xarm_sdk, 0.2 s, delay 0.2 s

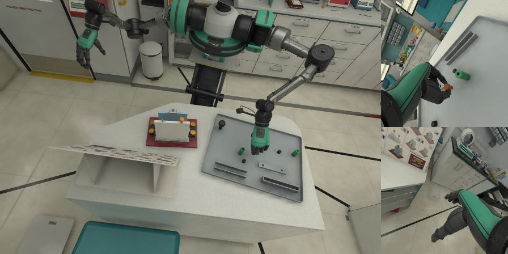R 399 -521 222, -1 0 -100, 98 -20 -1, 96, tips 15 -12 123, 21 106 124, 4 106 125, -13 107 122, -28 104 102. L 547 320 55, 4 24 -97, -100 1 -4, 6, tips 15 -31 124, 15 -60 126, 7 -44 69, -10 -40 61, -21 -39 55. Base. Camera 1054 84 868, -55 -9 -83, -27 96 8
right.set_servo_cartesian([398.8, -520.5, 221.8, -179.5, 0.3, 78.6])
right.set_gripper_position(850)
right.move_thumb(15.0, -12.1, 123.1)
right.move_index(21.1, 105.7, 124.2)
right.move_middle(4.0, 106.3, 125.3)
right.move_ring(-12.5, 106.7, 121.6)
right.move_little(-28.1, 104.4, 102.2)
left.set_servo_cartesian([547.2, 320.3, 54.6, -177.6, 13.6, -89.9])
left.set_gripper_position(54)
left.move_thumb(15.5, -30.9, 123.9)
left.move_index(15.5, -60.1, 125.6)
left.move_middle(6.6, -44.0, 69.2)
left.move_ring(-9.9, -40.0, 60.5)
left.move_little(-20.8, -39.5, 55.1)
base.move(0.0, 0.0, 0.0)

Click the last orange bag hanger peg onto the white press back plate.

right.set_servo_cartesian([399.0, -521.0, 221.6, -179.4, 0.3, 78.6])
right.move_thumb(14.9, -12.0, 123.1)
left.set_servo_cartesian([585.0, 256.8, 120.1, -176.5, 14.1, -86.9])
left.set_gripper_position(0)
left.move_thumb(16.3, -39.0, 121.7)
left.move_index(16.6, -51.7, 123.1)
left.move_middle(6.6, -44.0, 64.9)
left.move_ring(-9.9, -41.0, 57.5)
left.move_little(-21.3, -40.6, 52.0)
base.move(-0.1, 0.1, 0.0)
